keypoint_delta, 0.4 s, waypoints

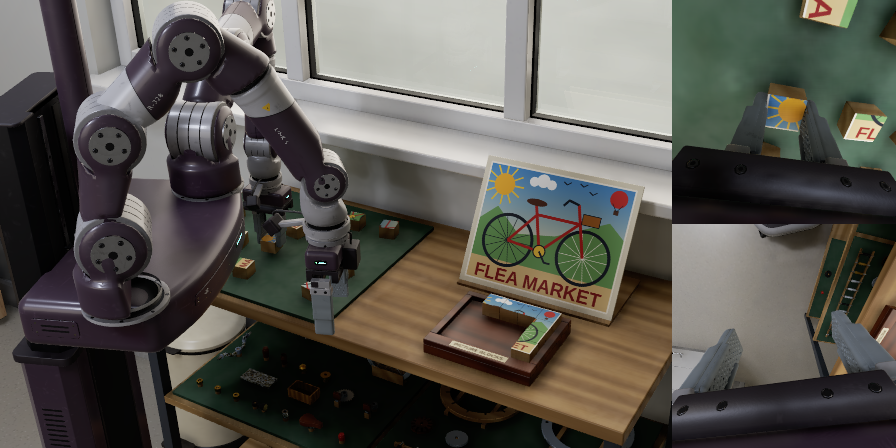R -54 833 1272, 0 100 0, 21 0 98, 94. L -200 1037 1865, 0 100 0, -91 0 42, 35. Base. Camera 1085, -3 48 88, 100 6 0

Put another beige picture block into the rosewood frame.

R501500499500501501500500501 L568456454504500488495500510 B500500500
